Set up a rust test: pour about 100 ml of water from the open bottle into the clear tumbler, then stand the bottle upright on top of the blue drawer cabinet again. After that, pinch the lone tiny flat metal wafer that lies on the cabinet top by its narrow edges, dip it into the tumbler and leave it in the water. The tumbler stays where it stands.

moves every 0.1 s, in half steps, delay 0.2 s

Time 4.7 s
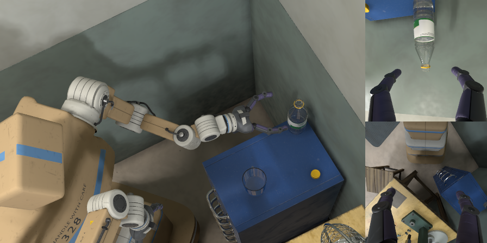C566 R416871327500600500535500594126t500426646i500574647e392786279 L511908425592527529470500595107t500562646i500439647e394896425

L542582511t500494500i500504500
L549566514t500499500i500503500
L554546515t500494501i500519500
L556530517t500498500i500502500
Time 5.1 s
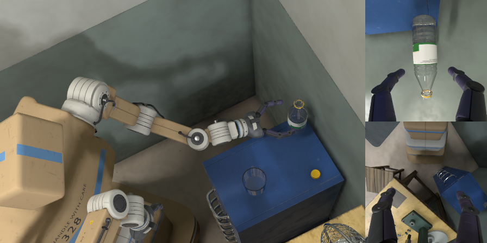C566 R416871327500600500535500594126t500426646i500574647e392786279 L519926428592527529470500595091t500554647i500447647e400895422

L545514515i500502500
L533504512t500500499i500492499
L518498506
hold
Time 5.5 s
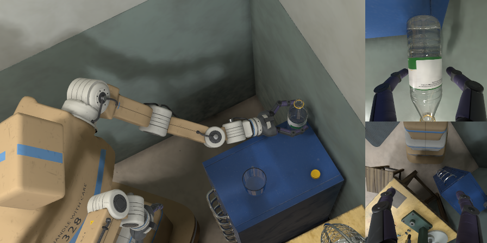C566 R416871327500600500535500594126t500426646i500574647e392786279 L530932431592527529470500595082t500552647i500453647e414890418

hold
L498496497t500493500i500505500
hold
L498496497i500506500
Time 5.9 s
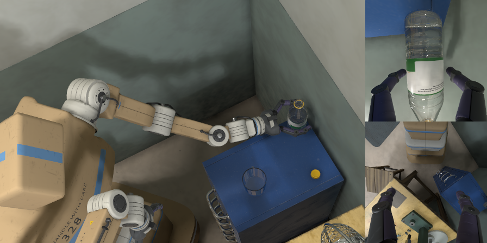C566 R416871327500600500535500594126t500426646i500574647e392786279 L532932432592527529470500595086t500551646i500449646e417888417

Lt500499500i500505500
Li500505500
Lt500499500i500505500
Lt500497500i500505500
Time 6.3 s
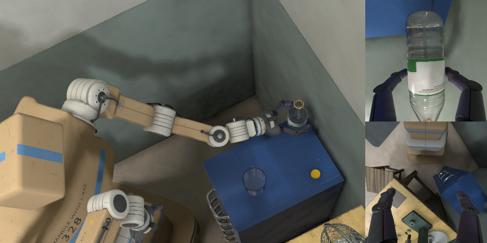C566 R416871327500600500535500594126t500426646i500574647e392786279 L532932431592527529470500595073t500545646i500456646e417888417

Lt500496500i500505500
Lt500495500i500505500
Lt500495500i500505500
Lt500495500i500505500
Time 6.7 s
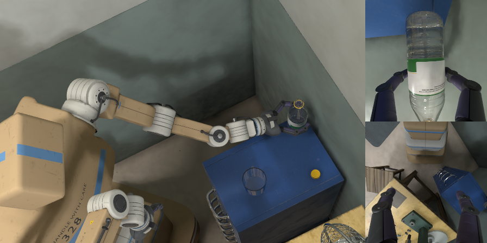C566 R416871327500600500535500594126t500426646i500574647e392786279 L532932431592527529470500595064t500542646i500462646e417888417

Lt500495500i500505500
L497492499t500495500i500505500
L497488499t500495500i500505500
L492484495t500499500i500501500
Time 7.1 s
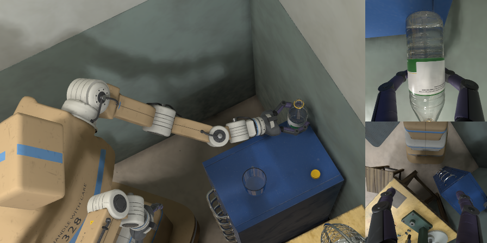C566 R416871327500600500535500594126t500426646i500574647e392786279 L532932431592528529470500595051t500535646i500467646e417888417

L486484490t500490498i500515497
L480486484t500480494i500530490
L473490479t500473491i500538484
L469498477i500529487
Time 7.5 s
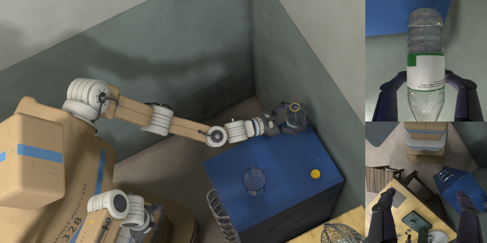C566 R416871327500600500535500594126t500426646i500574647e392786279 L530930430592528529470500595041t500530646i500473646e415889418

L472504478t500480493i500519493
L479508482t500481494i500514496
L486514490i500515495
L490516492t500484494i500516493
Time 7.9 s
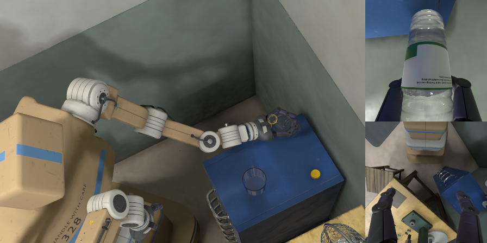C566 R416871327500600500535500594126t500426646i500574647e392786279 L525930426592527529470500595003t500514641i500495639e410892417

Lt500484493
Li500520489
hold
hold
